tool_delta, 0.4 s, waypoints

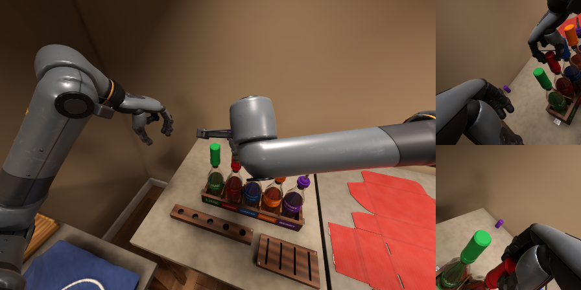R 54 344 356, 0 100 6, 13 -5 99, 23, tips 15 26 123, 25 65 125, 6 66 125, -14 43 56. L -166 284 366, 3 100 4, -66 5 -75, 37, tips 17 -20 124, 26 -73 125, 6 -73 125, -13 -40 66. Base. Head 8 41. Camera 602, 0 66 75, 100 0 0

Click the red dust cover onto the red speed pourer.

R500500499500500500499t500499500i500501500m500501500r500500500 L500500500500500500501t500500500i500499500m500500500r500500500 B500500500 E501500
